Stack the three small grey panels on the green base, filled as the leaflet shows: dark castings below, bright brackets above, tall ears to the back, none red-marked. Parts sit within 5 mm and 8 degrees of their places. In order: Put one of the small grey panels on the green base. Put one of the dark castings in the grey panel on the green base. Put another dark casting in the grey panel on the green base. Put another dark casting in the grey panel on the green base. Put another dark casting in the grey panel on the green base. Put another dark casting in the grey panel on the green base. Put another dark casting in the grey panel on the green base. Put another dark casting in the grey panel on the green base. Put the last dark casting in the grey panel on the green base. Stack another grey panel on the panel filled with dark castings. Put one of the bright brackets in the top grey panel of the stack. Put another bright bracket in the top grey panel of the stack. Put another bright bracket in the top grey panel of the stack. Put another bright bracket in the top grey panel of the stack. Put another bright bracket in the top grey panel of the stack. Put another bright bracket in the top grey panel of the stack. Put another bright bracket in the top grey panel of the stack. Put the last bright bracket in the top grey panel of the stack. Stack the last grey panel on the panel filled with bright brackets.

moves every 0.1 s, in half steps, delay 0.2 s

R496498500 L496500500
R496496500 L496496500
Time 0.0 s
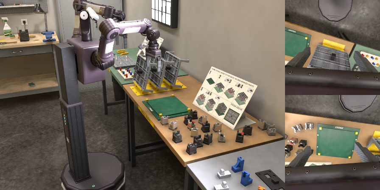C524 R514648679500600500447500585110e452575634 L459629755500600500447500585110e384560792

R496486502e502488502 L496488502e502488498
R496474502e504476500 L496476502e502476500
R498466500e504466500 L496466502e504464500
R498458500e502458502 L496458502e502460498
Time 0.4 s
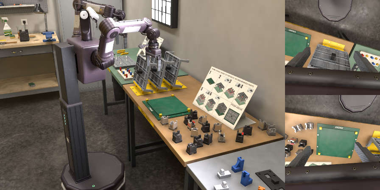C524 R514646679500600500447500585110e452574634 L459627755500600500447500585110e384559792

R496448502e500454506 L498448500e500456494
R496446502e500454506 L498446500e499456492
R496452500e502456504 L496454502e500458496
R496458500e502458502 L496458502e502460500
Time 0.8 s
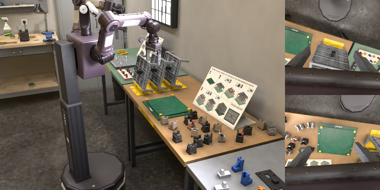C524 R514636679500600500447500585110e452565634 L459617755500600500447500585110e383550791

R498458502e502460502 L496458500e504460498
R498460502e504460500 L496460500e504460498
R496458500e504460500 L496460502e502460500
R496460500e504460500 L496462502e504460500
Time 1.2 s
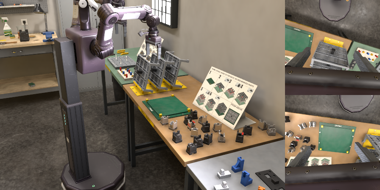C524 R514626679500600500447500585110e451556635 L459608755500600500447500585110e383541791

R496460502e504460500 L496460500e502460500
R496458502e504460502 L496460500e502460498
R496458500e502460502 L496458502e502460498
R496460500e502460502 L496460502e504460498
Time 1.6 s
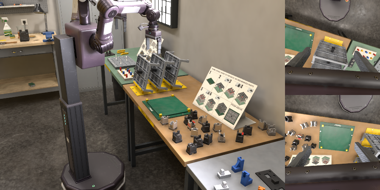C524 R514617679500600500447500585110e451545635 L459598755500600500447500585110e383530791

R498458502e502460502 L496460500e502460498
R498460502e504460500 L496462500e504460500
R496458500e504460500 L496460502e504460500
R496460500e502460500 L496460502e504460500
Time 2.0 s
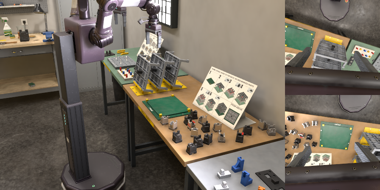C524 R514608679500600500447500585110e451536635 L459590755500600500447500585110e383521791

R496464502e504462500 L496464502e504460500
R496470502e506464496 L496472502e508462507
R496482502e506478496 L498482500e508476505
L498492500
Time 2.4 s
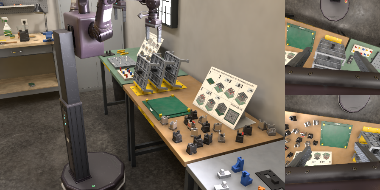C524 R514600679500600500447500585110e452527634 L459582755500600500447500585110e384513792

R496498500
hold
hold
hold
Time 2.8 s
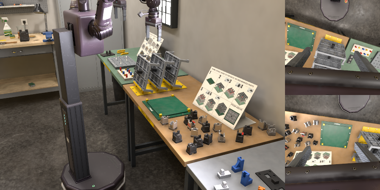C524 R514600679500600500447500585110e452527634 L459581755500600500447500585110e384512792

B500498501
B500495503
B500490505
B499484507
B499479509
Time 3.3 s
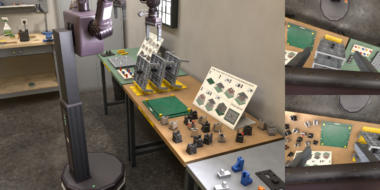C524 R515599679500600500446500584110e454527632 L459581755500600500446500584110e384512790

B499475512
B500471514
B499467516
B499462518
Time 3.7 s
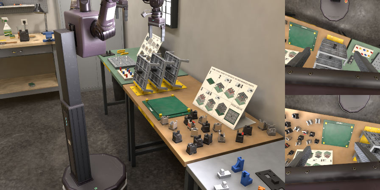C524 R520600675500600500444500583110e459527628 L462581749500600500444500583110e386512783

B499459520
R498498498 B500456521
B499453522
B499449524
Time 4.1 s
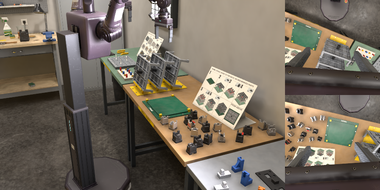C524 R532600667500600500439500579110e477527615 L470581738500600500439500579110e393512765

B499447525
B499445526
B499444527
B500443527
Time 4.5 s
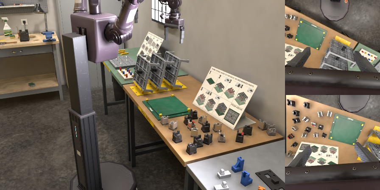C524 R547599658500600500433500575110e497527602 L480581724500600500433500575110e402512745

B500443527
B499442528
B499442528
B499443527
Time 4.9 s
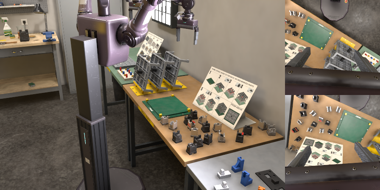C524 R563600651500600500428500570110e514527593 L492581712500600500428500570110e410512730

B499444526
B499445526
B499447526
B499450524
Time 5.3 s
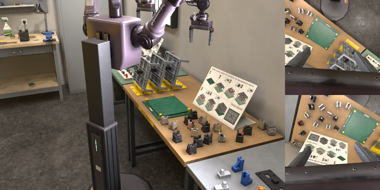C524 R584600644500600500422500562110e543527580 L507581697500600500422500563110e425512705

B500452523
B500455522
B499458520
B499462518
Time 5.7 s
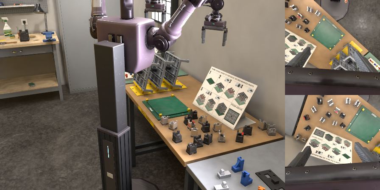C524 R599600640500600500418500557110e559527574 L518581688500600500418500557110e434512693

B499466516
B499470514
B499474512
B500479510
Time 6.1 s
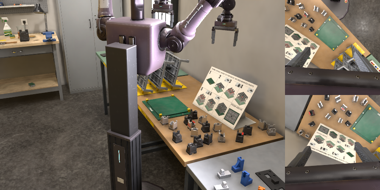C524 R613600637500600500415500552110e579527569 L530581680500600500415500552110e447512679

B500484508
B500489506
B500494503
hold
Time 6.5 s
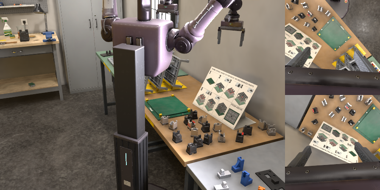C524 R619600636500600500413500550110e585526567 L535581677500600500413500550110e451512674

hold
hold
hold
hold
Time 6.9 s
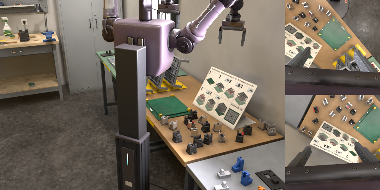C524 R620599636500600500413500549110e587527567 L536581677500600500413500549110e452512673

hold
R498500498
R500504494
R507510486500502498500
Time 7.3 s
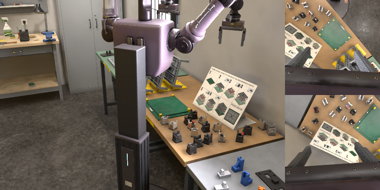C524 R620600636500600500413500549110e587527567 L536581677500600500413500549110e452512673

R513516479500504496500
R520524473500506496500e501508488
R526534466500508496500e501510486
R529542460500508496500e505516480
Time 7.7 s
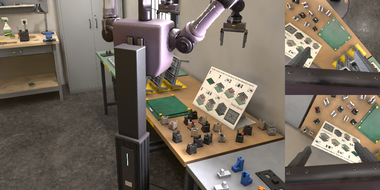C524 R623603633501600500414501551110e588529564 L536581677500600500413500549110e452512673

R529550456500508496500e508520476
R527556452500508496500e506522474
R522564447500508496500
R516572447500508496500
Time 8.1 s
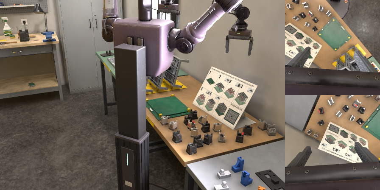C524 R630613624504600501417503556110e588533559 L536581677500600500413500549110e452512673

R510580447500508498500
R502584448500508498500e508534474
R493588451500506498500e510540473
R483590457498506500500e514542475
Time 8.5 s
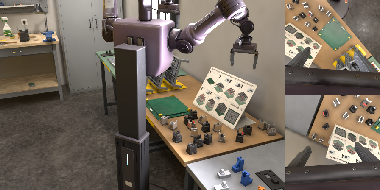C524 R634630613505600501421503561110e590540552 L536581677500600500413500549110e452512674

R473590462e514542477
R464588467500504500500e509540479
R458584473500504502500e511540481
R451580477e511542483
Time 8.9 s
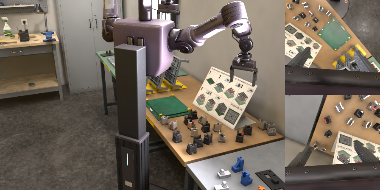C524 R631648605505600500423504564110e591547548 L536581677500600500413500549110e452512673

R449572483500500502500e509540485
R447566488502500502500e507534486
R445558490e507534490
R446550492500500502500e509532493
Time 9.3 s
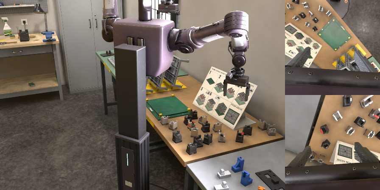C524 R622667600503600500424502565110e593556544 L536581677500600500413500549110e452512673

R448542496e508530495
R454534497500500502500e506526494
R460528497500500502500e506520496
R466522498e506516498
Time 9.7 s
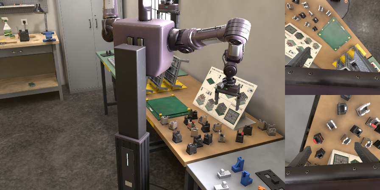C524 R609679598501600500424501565110e595564542 L536581677500600500413500549110e452512673

R474514498e504512500
R482508499e502508500
R488504499500498502500
hold
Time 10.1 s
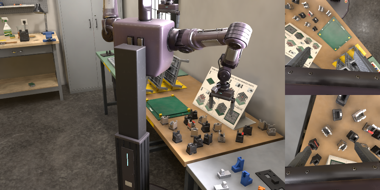C524 R604684598501600500424500565110e596566541 L536581677500600500413500549110e452512674

R498498500500500500500
hold
hold
R496498498
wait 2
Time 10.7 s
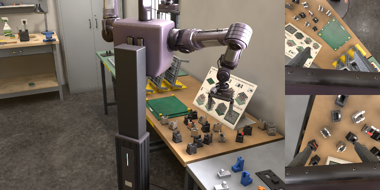C524 R603684598500600500424500565110e596567541 L536581677500600500413500549110e452512673

L496500500500496500500
L496502502500492498500
L498504504498490498500
L498506506498486498500
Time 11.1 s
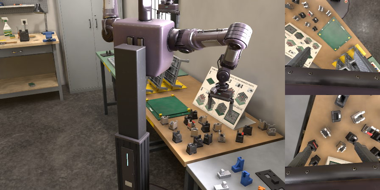C524 R603684598500600500424500565110e596566541 L536581677500600500412500548110e452512674

L499508508498480498500
L499508510498476498500
L501510510498474496500
L501512512496470496500e499506520
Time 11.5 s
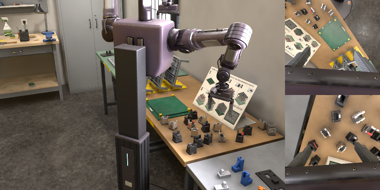C524 R603684598500600500424500565110e596566541 L536583678501600499408502538110e452513677

L499516512496464496500e499508522
L501518514496460496500e500510528
L501518516494458496500e502512532
L501520518494454496500e500514534
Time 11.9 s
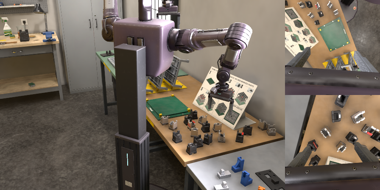C524 R603684598500600500424500565110e596566541 L537586681504600497401505515110e452514682

L503522520492450495500e500518534
L503524520492446495500
L501526520492444497500
L499528522490440497500
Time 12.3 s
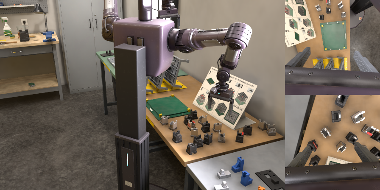C524 R603684598500600500424500565110e596566541 L539591686509599494404507475110e451519691

L499532522488438497500
L499534522488436497500
L498534524488432499500e496528536
L496536524486428499500e494528536
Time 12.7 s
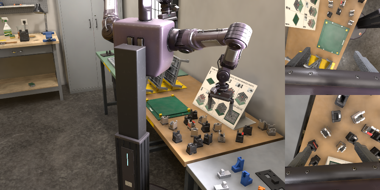C524 R603684598500600500424500565110e596566541 L539598691514599491425505434110e450525701

L496540524484426499500
L494542524484426501500
L492542524484424503500
L490544523482422501500
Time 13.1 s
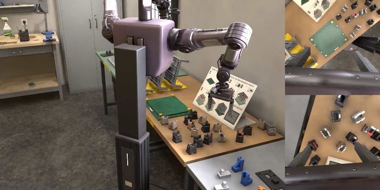C524 R603684598500600500424500565110e596566541 L540605696519598490465497407110e448530707

L488546523482420501500
L486546523482420503500
L485548521482420505500
L483548521482420505500
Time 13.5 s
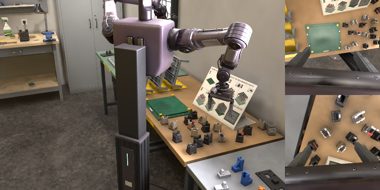C524 R603684598500600500424500565110e596566541 L538617702524596489530482406110e445542716

L481548519482420505500e484550525
L479550519480418505500e482554525
L477550518480418505500e483550521
L473550516482420505500e485544515
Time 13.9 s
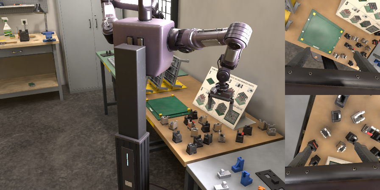C524 R603684598500600500424500565110e596566541 L535626706526596491574474438110e443549720

L471550514481422507500e483544513
L471548512482424505500e481544511
L469548510484424505500e481542509
L467548510483426507500e481540507
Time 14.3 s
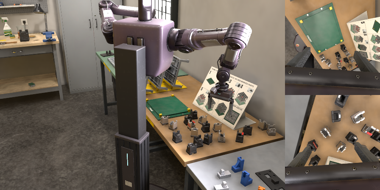C524 R603684598500600500424500565110e596566541 L530638710527596493596472496110e438560724

L467546508486428505500e482540505
L466542506486430505500e478538502
L466540506486432505500e480534501
L466540506488436505500e484530499
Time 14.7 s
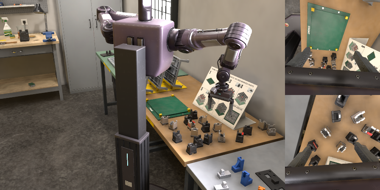C524 R603684598500600500424500565110e596566541 L523650713526596496580480557110e432571726

L466538502490440505500e484528499
L466536500490442503500e480530497
L466532500492444503500e480528497
Re502504500 L466530502494448504500e484524495
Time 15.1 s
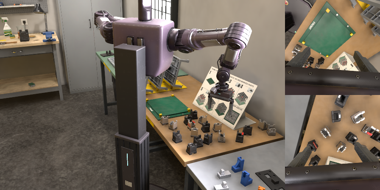C524 R603684598500600500424500565110e596566541 L517657714524597499549489587110e429576725

L468528500494454504500e486520495
L470524498494458504500e486520495
L474520498494460502500e488516495
L476520498496464502500e488516495
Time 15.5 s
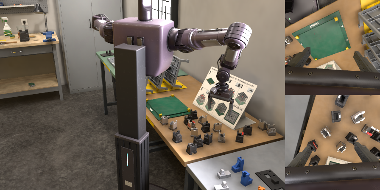C524 R603684598500600500424500565110e596567541 L510665714521598502511495599110e425582724

L476516498496468502500
L478514497498472502500
L482512497498478502500
L486510497498482502500
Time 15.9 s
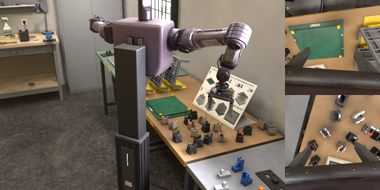C524 R603684598500600500424500565110e596567541 L505669714518598504483499599110e422585723

L488508499498486500500
L490504499500490500500
hold
L496500498
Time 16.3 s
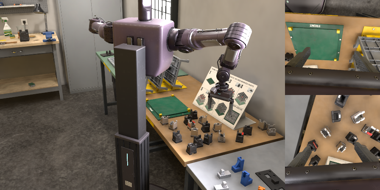C524 R603684598500600500424500565110e596567541 L503671714517598505469500595110e420586722

L498500498500500500500
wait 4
L496498498
hold
hold
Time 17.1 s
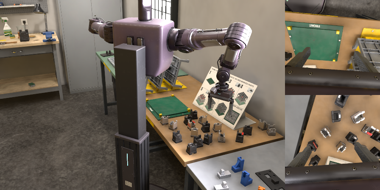C524 R603684598500600500424500565110e596567541 L502672714516598506467500594110e420586722

hold
R510486503500500500460 L496480506502500494460
R528478506500498500460 L491462515505500486460
R551494510500492500460 L477462543508500476460
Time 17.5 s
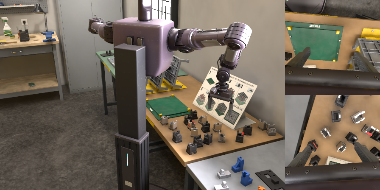C524 R604683598500600500424500565110e595566541 L502670714518598507467500594110e419586721

R571516513500484500460 L463474570510500471500
R581530518500474500468 L456494585510498467500
R585540518500470498500 L456512591512498465460
R583550518500468498500 L456524593512500465463
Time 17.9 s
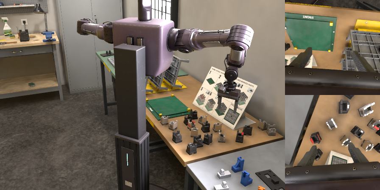C524 R616685601500600500418500558072e599569543 L497664725534593512467500594094e403585711

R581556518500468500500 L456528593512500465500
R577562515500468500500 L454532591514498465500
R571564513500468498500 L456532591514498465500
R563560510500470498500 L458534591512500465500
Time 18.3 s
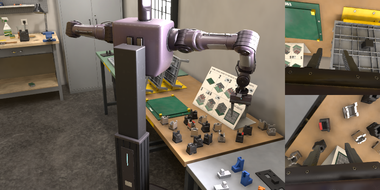C524 R637698605499600500406499533061e612579555 L486671748559578521466500594050e389586693

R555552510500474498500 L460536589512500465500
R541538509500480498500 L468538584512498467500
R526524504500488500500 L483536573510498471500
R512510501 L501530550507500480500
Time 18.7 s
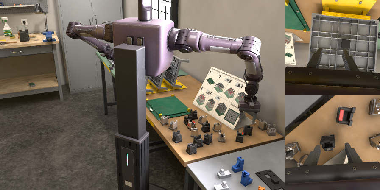C524 R648709608500600500401500515061e618586563 L478677766575560527466500594050e391587695

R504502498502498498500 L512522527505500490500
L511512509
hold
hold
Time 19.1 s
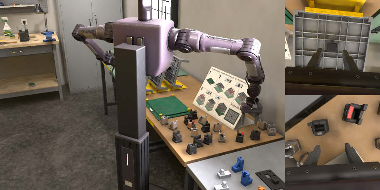C524 R651711608500600500401500511061e619588566 L478683776582549530466500594050e398593704

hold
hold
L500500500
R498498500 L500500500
